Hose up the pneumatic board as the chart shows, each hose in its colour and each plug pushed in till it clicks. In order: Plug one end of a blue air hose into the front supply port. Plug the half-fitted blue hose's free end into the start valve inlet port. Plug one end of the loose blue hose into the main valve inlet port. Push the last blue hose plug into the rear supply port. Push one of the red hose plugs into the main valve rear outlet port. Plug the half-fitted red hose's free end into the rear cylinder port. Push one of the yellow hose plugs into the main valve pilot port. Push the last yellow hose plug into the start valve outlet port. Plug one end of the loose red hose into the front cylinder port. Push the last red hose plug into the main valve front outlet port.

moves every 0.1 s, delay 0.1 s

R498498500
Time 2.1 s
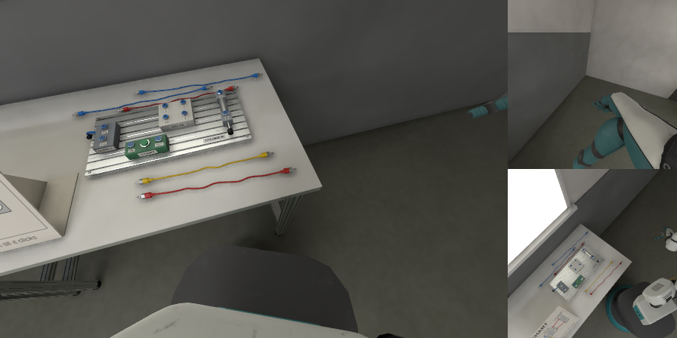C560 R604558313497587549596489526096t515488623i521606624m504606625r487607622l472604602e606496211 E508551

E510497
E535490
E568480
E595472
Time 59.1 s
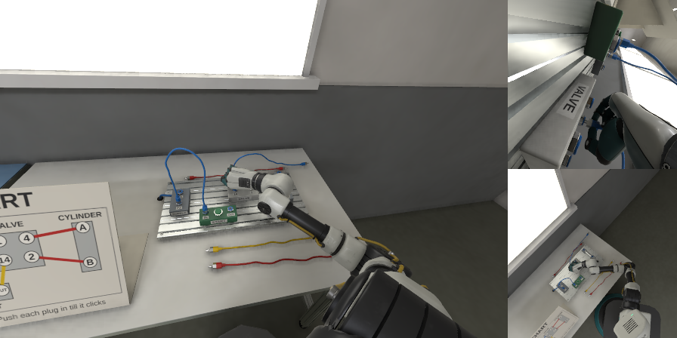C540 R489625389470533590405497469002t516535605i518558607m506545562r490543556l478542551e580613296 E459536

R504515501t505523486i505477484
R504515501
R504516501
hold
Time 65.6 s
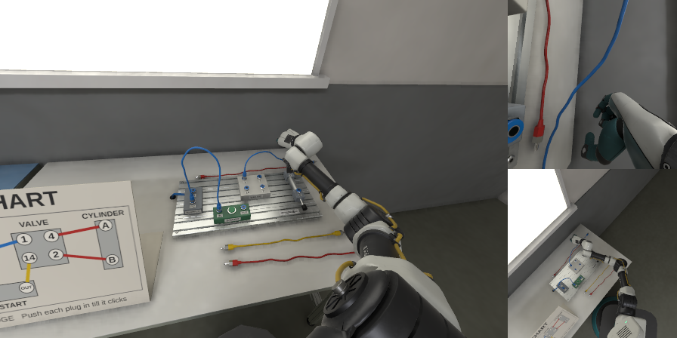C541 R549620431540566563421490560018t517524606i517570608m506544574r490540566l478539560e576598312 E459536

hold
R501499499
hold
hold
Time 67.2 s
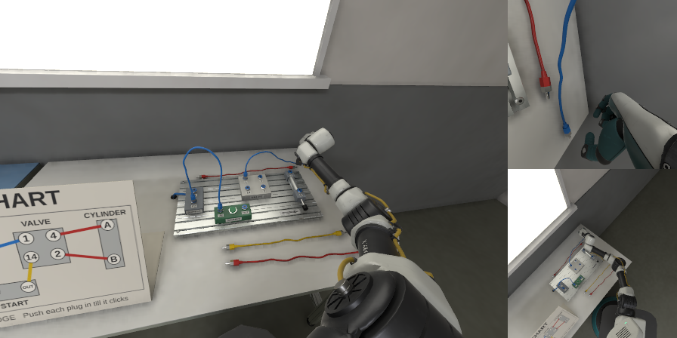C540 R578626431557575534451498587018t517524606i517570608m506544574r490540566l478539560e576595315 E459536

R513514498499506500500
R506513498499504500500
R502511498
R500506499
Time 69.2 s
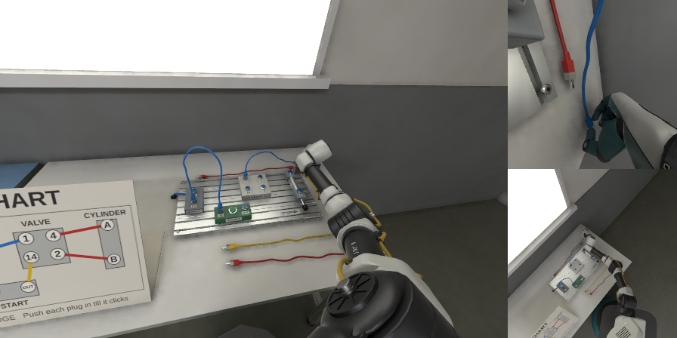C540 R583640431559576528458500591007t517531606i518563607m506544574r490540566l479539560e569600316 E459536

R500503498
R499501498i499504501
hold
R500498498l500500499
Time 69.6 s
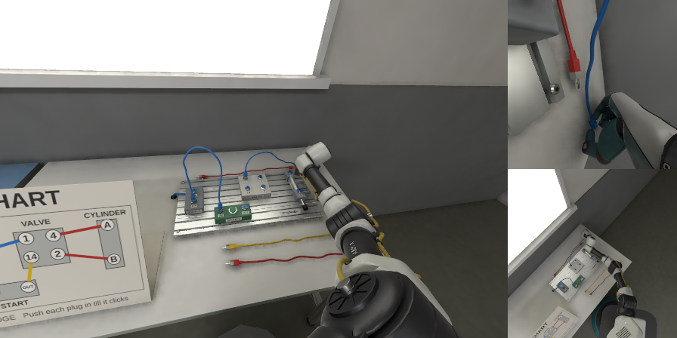C540 R583641431559576528458500591010t517529606i517565608m506544575r490540566l479539560e567601316 E459536

Rt500505500i500495500
hold
hold
Ri500495500
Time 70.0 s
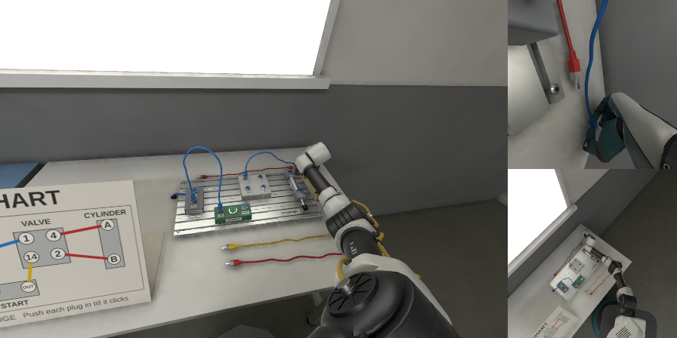C540 R583641431559576528457500591005t517533606i518562608m506544575r490540566l478539559e567601317 E459536

Rt501505497i502492496m500500498r500500499
Rt502513492i503485491m500500497r500500497l501501498
R500496498t503517489i504484489m500500497
R497484497497499503500t502513493i502488493m500500497r500500497l501501497
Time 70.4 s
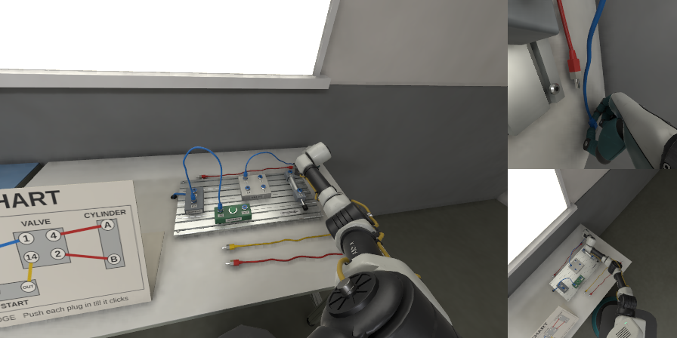C540 R583641431559576528458500591004t517533606i518560607m506544572r490540564l479539558e567601317 E459536

R492471495494497505500t501511495i502490496m500500497r500500497
R481462489491495507500i502489495m500500497l500500498
R469463482490494508500t501513493i503487494m500500497r500500497l500500498
R461464477489494509500t501511494i502489494m500500497l500500498
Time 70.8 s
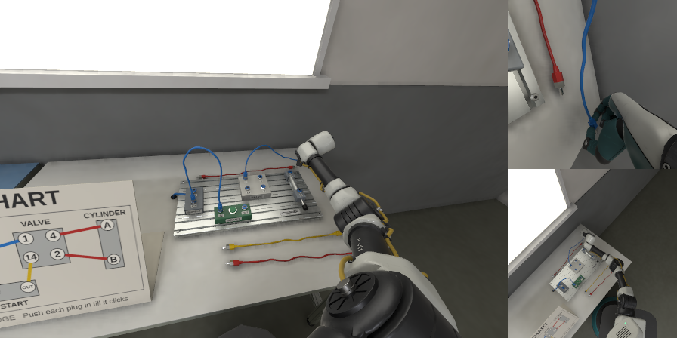C541 R578632429552582523453505588003t518533606i518559608m507544569r490540561l479540555e572596317 E459536

R457467475488494509500t501513493i501487493m500500497r500501497l500501498
R454469475487494510500t502515492i500486491m500500497r500501497l500501498
R453471475487494511500t503518490i504484490m500500497l500501498
R452476474486493511500t503520488i504482488m500501498r500501498l500501498
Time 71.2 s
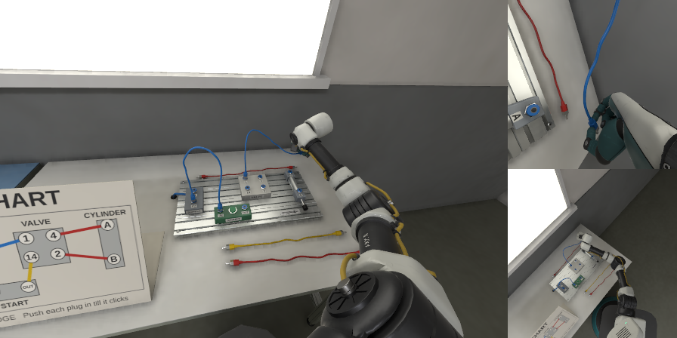C540 R560620420540591513445512583003t517534606i518559608m507544565r490541558l478541553e575591318 E459536

R452479474485493512500t503522486i505480486
R451482474485493512500m500501499r500501499
R451483475485493512500r500501499
R452485475484492512500
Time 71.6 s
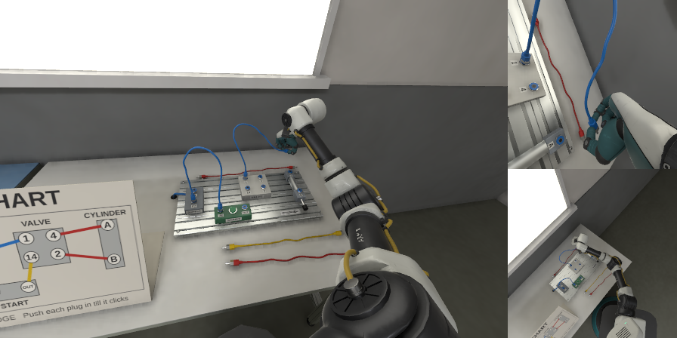C540 R540613409525597498435518574003t518534606i518559608m507545563r490542556l478542551e569590322 E459536

R451486474484492513500
R451488474485492513500
R452490474485492512500
R452493475485492512500
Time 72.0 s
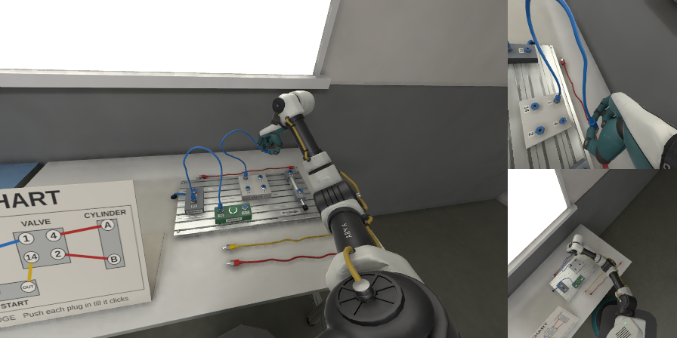C540 R520608399509598480424520562003t518534606i518559608m507545563r490542556l478542551e559591327 E459536

R451495475484492512500t502519488i504482488r499501500
R451497475484493512500t501515491i503485491r499501499l500500499
R452498475485493512500t501511494i502489494m500501499l500501499
R452499474485492512500t501509495i502491495r500501499
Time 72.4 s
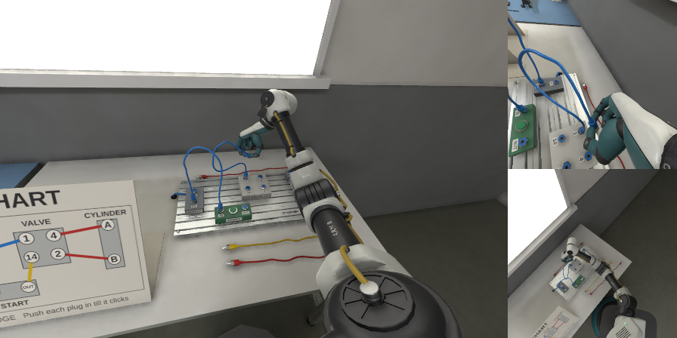C540 R500607389497591459415519549003t518534606i519559608m507545563r490543556l478542551e547592329 E459536

R451501474485492512500
R450504474486493512500l501499500
R450508474487494511500
R453511475488494510500
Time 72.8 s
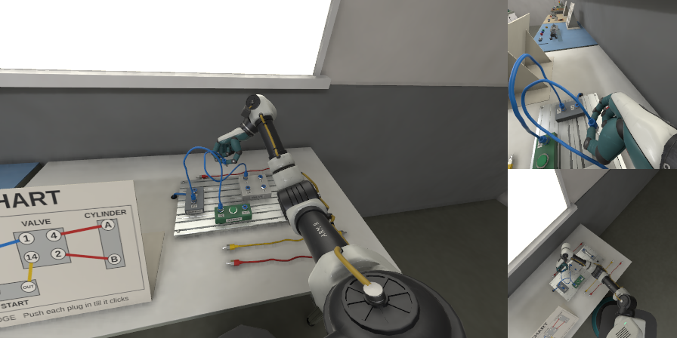C540 R480608378488580441408512536004t518534606i520559608m506546562r490544555l478542550e536594329 E459536

R457513477489494509500
R463514480490495508500
R468514483491496507500
R474514486492496506500
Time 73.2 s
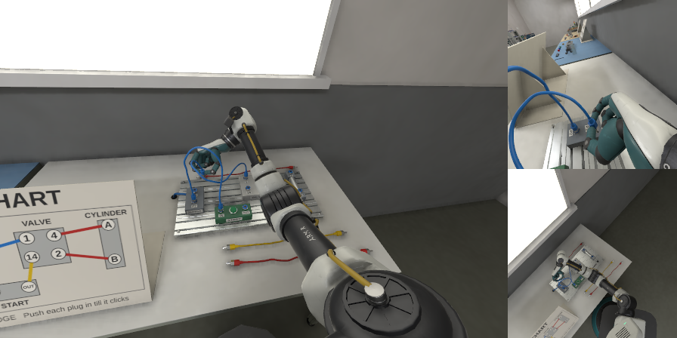C540 R465613371484570430404507528004t518534606i520559608m506546562r490544555l478542550e525597327 E459536

R480514489494497506500
R489514493495497505500
R496511497496498503500
R499506498498499502500
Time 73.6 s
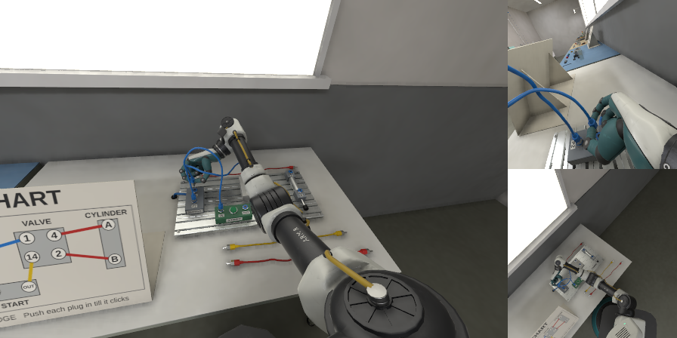C540 R457620366483560422402501522004t518534606i520559608m506546562r490544555l478542550e519597326 E459536

R500502498t502509496m500499501r500500501l500500501
hold
hold
hold
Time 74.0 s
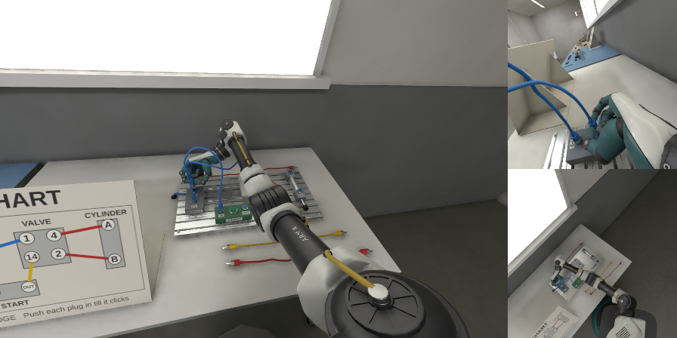C540 R456621366483559421402500522003t518534606i520559608m507545563r490543556l478542551e517596326 E459536

R501501498499500501500t502510495i501490494
R501504499497500503500t502511495i501489494
R501505499497500503500
R501503499498500502500i500489493
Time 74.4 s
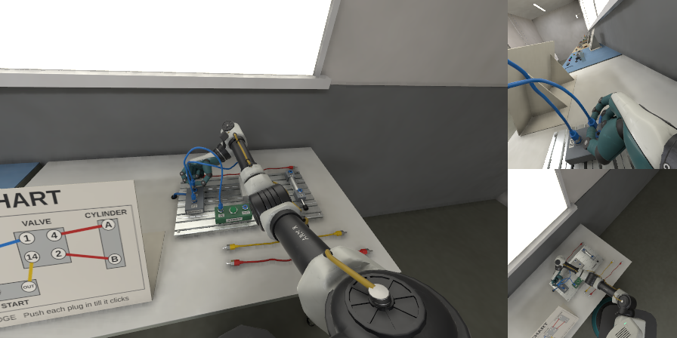C540 R457623367481557420402498522003t518534606i521559608m507545563r490543556l478542551e517596326 E459536

R500502498
R500503498
R500504498
R501506498t502512494i503488493
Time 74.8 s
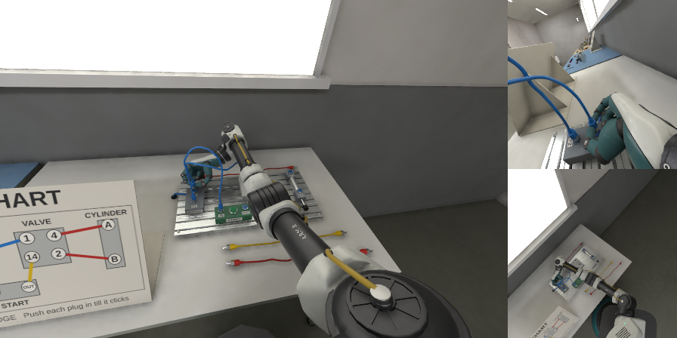C540 R456624367480555419402497521003t519534606i518559608m507545563r490543556l478542551e517595327 E459536

R502507498t502515492i503485491
R502507497t501517491i502483490
R501507497t501520489i501481488
R502507497t502522487i503479486
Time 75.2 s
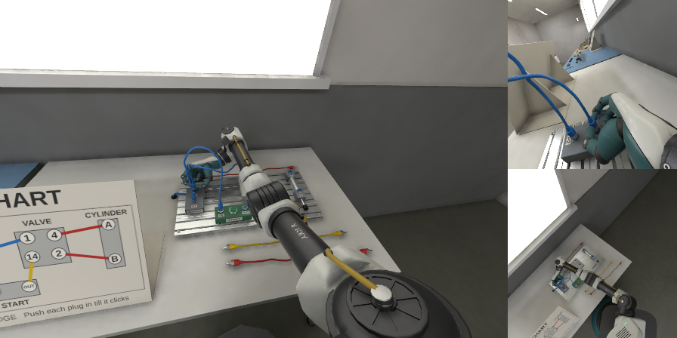C540 R456626367480555419402497522003t520534606i520559607m507545563r490543556l478542551e516594327 E459536

R503509497t502524485i504477483
R504510497
R504511497t500522487
R504512498t499522487i505477484
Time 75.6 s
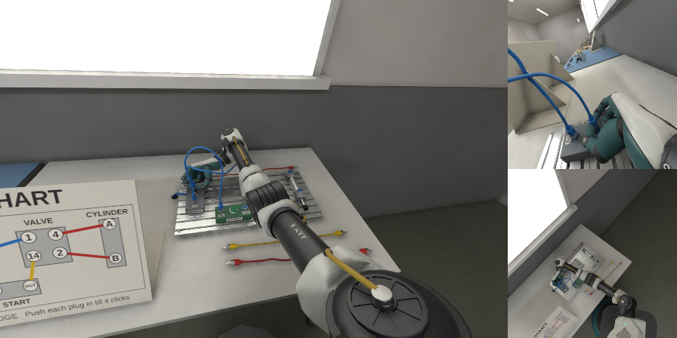C540 R456627367480556419402496521001t522536604i518559607m507545563r490543556l478542551e516594328 E459536

R505513498
R505513498
hold
R504513498
hold
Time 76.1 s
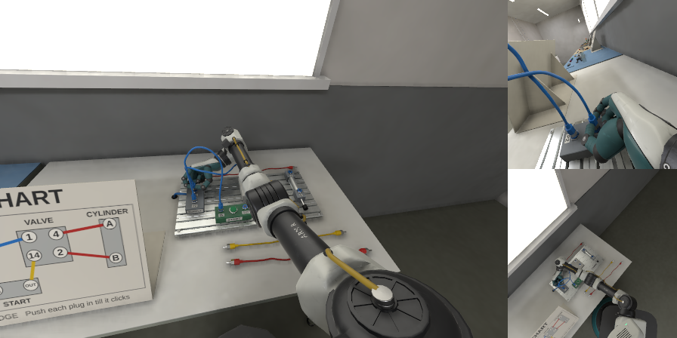C540 R456628367480556420402495521000t523537603i519560607m507545563r490543556l478542551e515594328 E459536

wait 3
R506512499
R507512499
hold
R507512499
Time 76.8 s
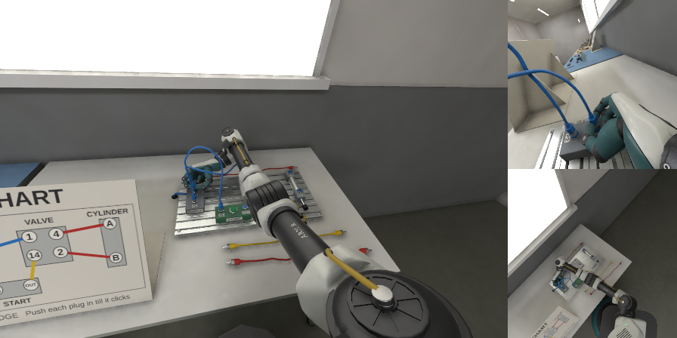C540 R457628367480556420402495521000t523537603i519560607m507545563r490543556l478542551e515594329 E459536

hold
hold
R506509499
R507509499
R508509499
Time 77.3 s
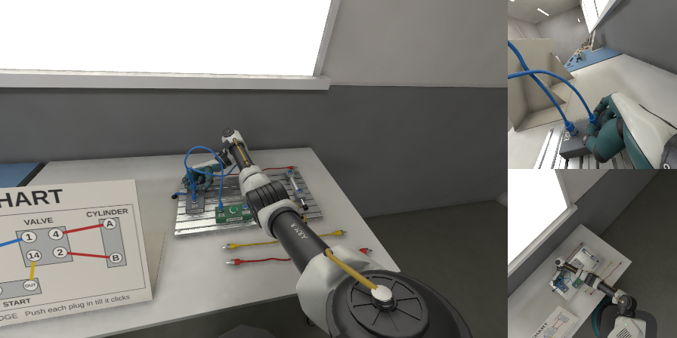C540 R457629367480556420402495521000t522538603i519561608m507545563r490543556l478542551e516594328 E459536

hold
hold
R504503498t499515492i503480488
R501498498t500505498i501492497
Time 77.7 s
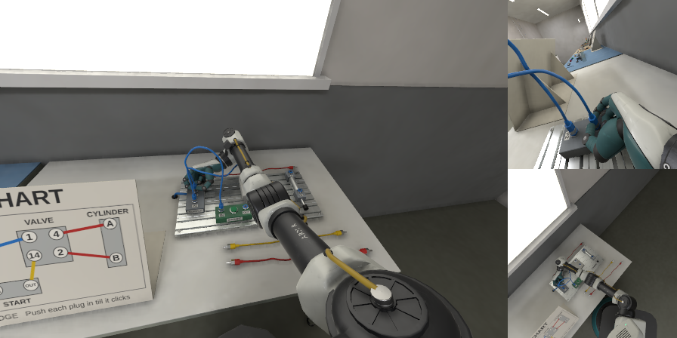C540 R458629367480556420402495521000t522538603i519561608m507545563r490543556l478542551e516594328 E459536

R500497498t500499500i500501500
Rt501497500i500502500
Rt501496500i500504499
Rt498491502i499506499m500499505r500498503l501498502
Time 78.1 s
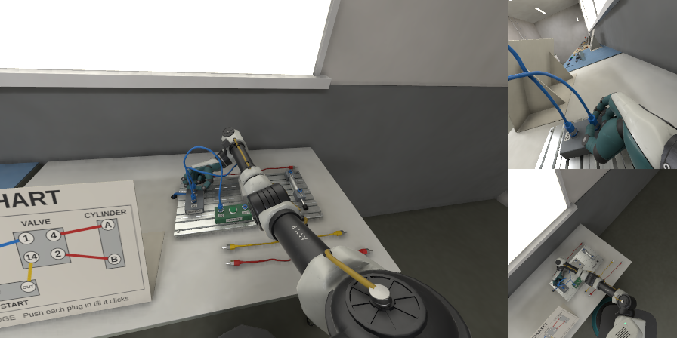C540 R457629366481556419402497521002t522536604i519563609m507545563r490543556l478542551e517596326 E459536

Rt496491503i498506499m500499506r500499503l500499503
Rt495494502i498503499m500500506r500499505l501498506
Ri499500500m500500506r500499503l500500504
R501496499t497493501i499504500m500500505r500497504
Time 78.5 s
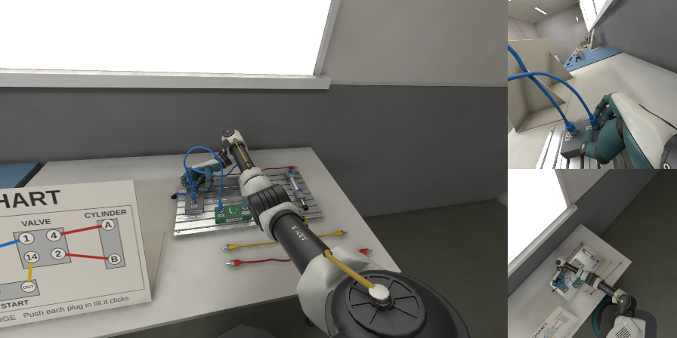C540 R457629366481555419402497522015t519527606i517570608m507544568r490542559l478540554e517596326 E459536

R501485502500501500500t497486507i498515510m500499504r500498504l500500502
R501472505501502500500t498482514i498519517
R500459506501503499500t500483516m500500501
R498451504501505498500r500501501l501500501
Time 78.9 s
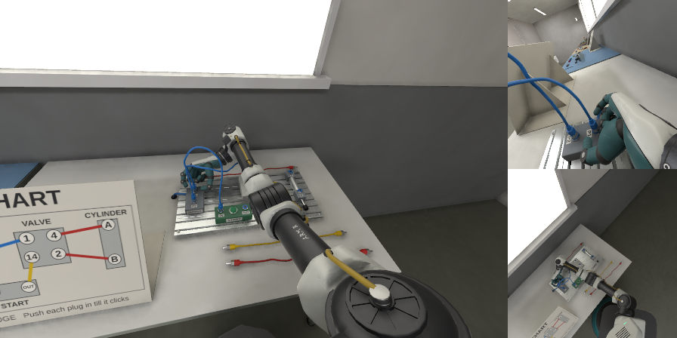C540 R458624367480556420403497523034t516514614i515583618m507543574r490540564l478540558e518595327 E459536

R495446502502507497500t501494504i500503502r500501501
R492444499503510496500t499498501
R489446497504513495500t500498500l500499501
R488452496504515494500t499499500
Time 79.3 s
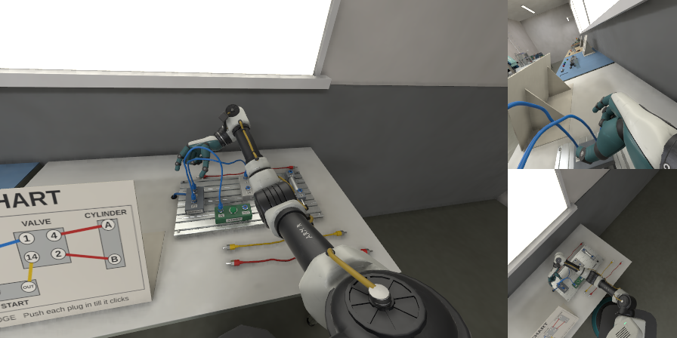C540 R455604369475559423405500532049t516503624i515591625m506544574r490540566l479540559e521595327 E459536

R488463497504515494500
R487474497504515494500
R488489497504514495500
R489500497504512496500
